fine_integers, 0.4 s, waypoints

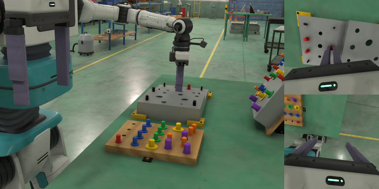R 288 -310 244, 0 0 -100, 0 -100 0, 128. L 424 444 49, 0 0 -100, 26 -97 0, 11. Base. Camera 618 -824 413, -25 92 -29, 96 27 3
28804,-30952,24366,-31406,8,-12,12800,42426,44380,4893,-31134,-4129,-25,1093,0,0,0

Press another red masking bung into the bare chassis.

28881,-30874,24437,-31414,8,-5,12800,42431,44390,4930,-31157,-4141,48,2502,-1,7,4
